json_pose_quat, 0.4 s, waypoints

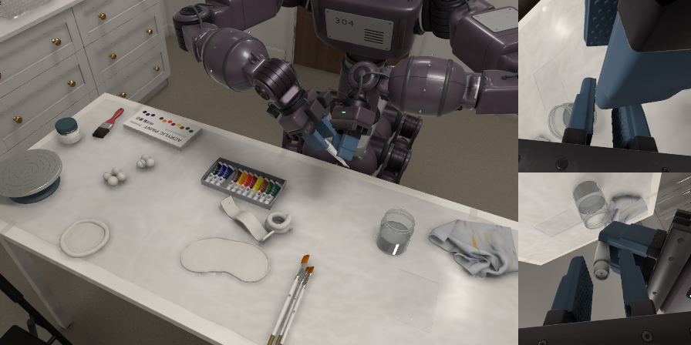R 709 67 261, -13 65 -75, -97 9 24, 28. L 693 109 222, 72 2 -70, -49 -70 -52, 19. Camera 1417 254 849, -65 -31 -69, -44 90 0
{"right": {"position": [0.709, 0.067, 0.261], "rotation": [0.171, -0.601, 0.717, 0.310], "gripper": 0.028}, "left": {"position": [0.693, 0.109, 0.222], "rotation": [0.161, -0.850, 0.353, -0.356], "gripper": 0.019}}

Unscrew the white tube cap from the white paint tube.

{"right": {"gripper": 0.025}, "left": {"gripper": 0.015}}
